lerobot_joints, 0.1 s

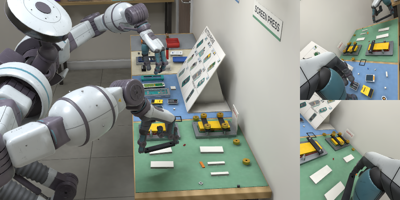R joints -3 101 49 133 84 -59 32, 594 -290 106, 0 0 -100, 91 41 0, 73, tips 21 -6 153, 21 120 155, 9 56 80. L joints 122 76 -63 132 95 -73 16, 571 240 162, 0 0 -100, -75 66 0, 33, tips 21 -31 153, 34 -84 155, 9 -85 155. Torso joints 279. Camera 593 -1417 838, -2 89 -45, 100 1 -2
{"right_j1.pos": -3.1, "right_j2.pos": 101.1, "right_j3.pos": 49.4, "right_j4.pos": 132.9, "right_j5.pos": 84.3, "right_j6.pos": -58.8, "right_j7.pos": 31.7, "right_grip.pos": 62, "right_thumb_x.pos": 21.4, "right_thumb_y.pos": -5.9, "right_thumb_z.pos": 153.3, "right_index_x.pos": 21.0, "right_index_y.pos": 120.0, "right_index_z.pos": 154.7, "right_middle_x.pos": 8.5, "right_middle_y.pos": 55.5, "right_middle_z.pos": 79.5, "left_j1.pos": 121.9, "left_j2.pos": 75.8, "left_j3.pos": -62.6, "left_j4.pos": 131.6, "left_j5.pos": 94.8, "left_j6.pos": -72.5, "left_j7.pos": 16.3, "left_grip.pos": 28, "left_thumb_x.pos": 21.5, "left_thumb_y.pos": -31.4, "left_thumb_z.pos": 153.1, "left_index_x.pos": 33.5, "left_index_y.pos": -84.4, "left_index_z.pos": 154.5, "left_middle_x.pos": 9.4, "left_middle_y.pos": -85.0, "left_middle_z.pos": 154.6, "t1.pos": 279.4}

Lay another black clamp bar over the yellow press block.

{"right_j1.pos": -6.9, "right_j2.pos": 106.9, "right_j3.pos": 52.7, "right_j4.pos": 131.9, "right_j5.pos": 95.1, "right_j6.pos": -52.3, "right_j7.pos": 16.2, "right_grip.pos": 49, "right_thumb_x.pos": 21.4, "right_thumb_y.pos": 15.5, "right_thumb_z.pos": 156.0, "right_index_x.pos": 22.3, "right_index_y.pos": 98.2, "right_index_z.pos": 157.2, "right_middle_x.pos": 8.5, "right_middle_y.pos": 55.6, "right_middle_z.pos": 79.4, "left_j1.pos": 121.8, "left_j2.pos": 75.8, "left_j3.pos": -62.6, "left_j4.pos": 131.6, "left_j5.pos": 94.8, "left_j6.pos": -72.4, "left_j7.pos": 16.2, "left_grip.pos": 28, "left_thumb_x.pos": 21.4, "left_thumb_y.pos": -31.5, "left_thumb_z.pos": 153.5, "left_index_x.pos": 33.6, "left_index_y.pos": -84.3, "left_index_z.pos": 155.0, "left_middle_x.pos": 9.4, "left_middle_y.pos": -84.9, "left_middle_z.pos": 154.7, "t1.pos": 279.6}
